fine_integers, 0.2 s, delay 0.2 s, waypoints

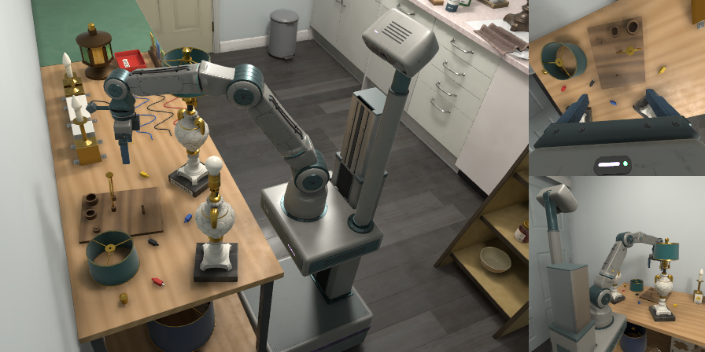R 588 -228 290, 5 4 -100, -27 -96 -5, 105. Base. Camera 708 940 1204, -34 -66 -67, -91 41 5
58844,-22807,28955,-30690,4234,-745,10500,0,0,0

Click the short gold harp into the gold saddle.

65714,-28089,21908,-31070,3459,-319,10500,-6,2,0
